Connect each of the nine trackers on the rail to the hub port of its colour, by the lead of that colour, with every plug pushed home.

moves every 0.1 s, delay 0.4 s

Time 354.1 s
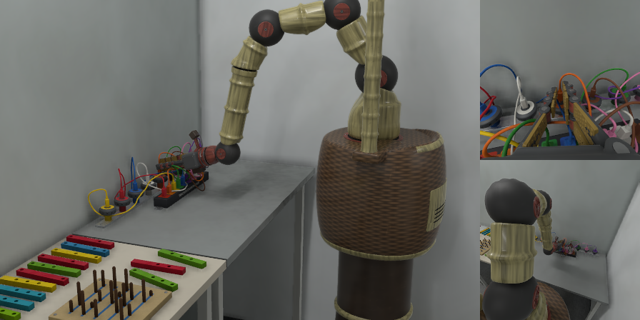C517 R436666786418531548550498587011e526545750

hold
hold
hold
R504503499
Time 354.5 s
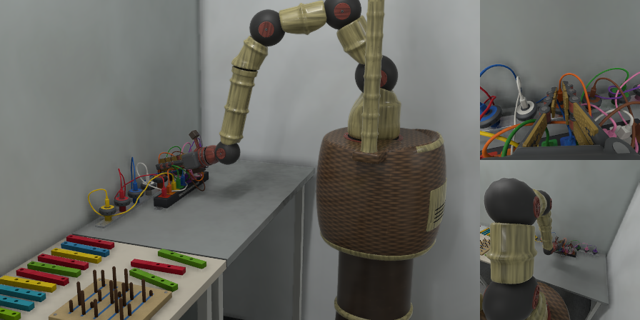C517 R436666786418531548550499587011e526545750

R504506499
R504508499
R505510499
R505512499
R505512499
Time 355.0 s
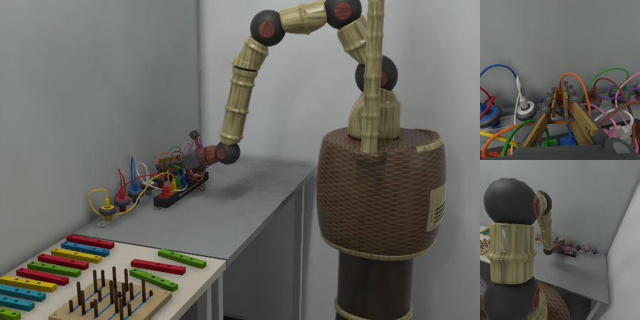C517 R436666786418531547550499587011e526545750

R505510499499500498500
hold
hold
R504504500
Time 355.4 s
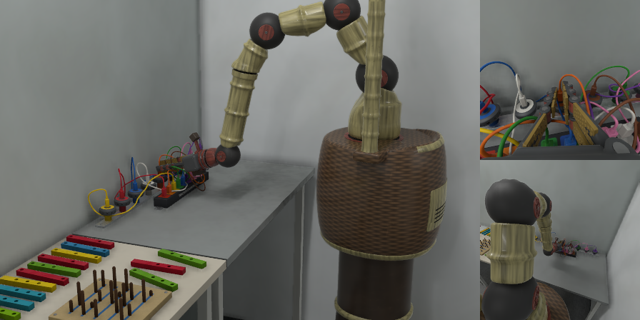C517 R436668786417530548550499587011e525547750

R503500500498500497510
R503498500498500498509
hold
hold
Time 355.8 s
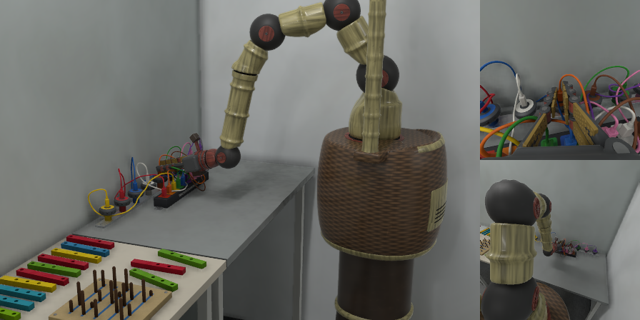C517 R436668786417529548550498587011e525548749

hold
hold
R503498500
R508495497
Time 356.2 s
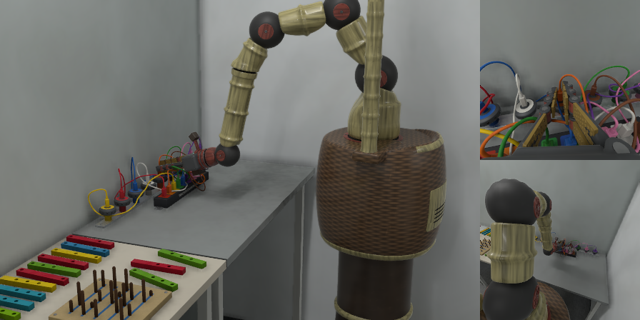C517 R436668786418531548550498587011e526546750

R516491493
R527485486e513488491
R535479482
R536470482500504501500
